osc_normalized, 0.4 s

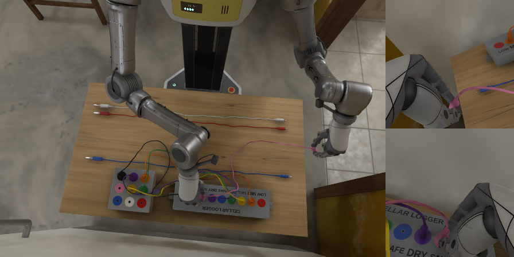R 681 43 74, 6 32 -94, 99 -17 0, 4, tips 16 37 134, 17 65 135, 7 49 68, -11 46 60. L 484 427 136, 3 -17 -98, -98 -17 0, 3, tips 16 -37 134, 17 -64 135, 7 -48 70, -11 -46 62. Base. Camera 748 27 1045, -31 -4 -95, -10 99 -1

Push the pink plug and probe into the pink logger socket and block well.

[0.004, 0.009, -0.004, 0.000, 0.000, 0.000, 0.94, -0.001, 0.009, 0.007, 0.001, -0.006, 0.000, 0.001, -0.010, 0.081, 0.006, -0.017, 0.063, 0.000, 0.000, 0.000, 0.000, 0.000, 0.000, 1.00, 0.000, 0.000, 0.000, 0.000, 0.000, 0.000, 0.000, 0.000, 0.000, 0.000, 0.000, 0.000, 0.000, 0.000, 0.000]
